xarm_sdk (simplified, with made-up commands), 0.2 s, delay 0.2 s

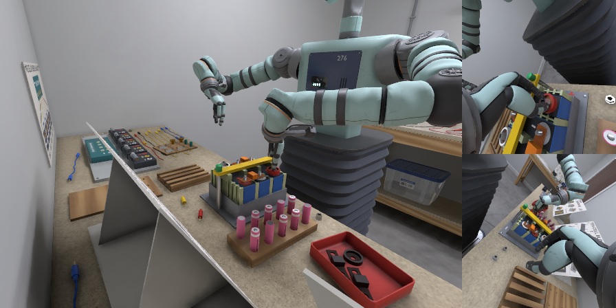R 392 -214 206, 0 0 -100, 17 99 0, 15, tips 13 20 104, 13 58 105, 5 36 62. L 371 51 125, 0 0 -100, 63 77 0, 1, tips 13 -30 104, 15 -50 105, 6 -37 54. Base. Camera 832 476 378, -55 -76 -34, -81 58 2
right.set_servo_cartesian([391.6, -213.8, 206.0, 179.9, 0.1, 170.2])
right.set_gripper_position(155)
right.move_thumb(12.8, 20.2, 104.4)
right.move_index(12.5, 58.4, 105.3)
right.move_middle(5.1, 36.5, 62.4)
left.set_servo_cartesian([371.1, 51.1, 124.9, -179.9, -0.1, 140.6])
left.set_gripper_position(10)
left.move_thumb(12.6, -30.2, 103.6)
left.move_index(14.6, -50.3, 104.8)
left.move_middle(5.8, -37.2, 54.3)
base.move(0.0, 0.0, 0.0)

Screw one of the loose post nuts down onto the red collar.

right.set_servo_cartesian([391.5, -214.6, 205.9, 179.9, 0.1, 170.2])
right.set_gripper_position(154)
right.move_thumb(12.9, 20.1, 104.4)
right.move_index(12.3, 58.3, 105.3)
right.move_middle(5.1, 36.4, 63.0)
left.set_servo_cartesian([370.6, 49.9, 125.2, -180.1, -0.2, 125.3])
left.set_gripper_position(21)
left.move_thumb(12.7, -28.7, 103.8)
left.move_index(14.6, -51.4, 104.8)
left.move_middle(5.8, -37.2, 55.0)
base.move(0.1, -0.1, 0.0)
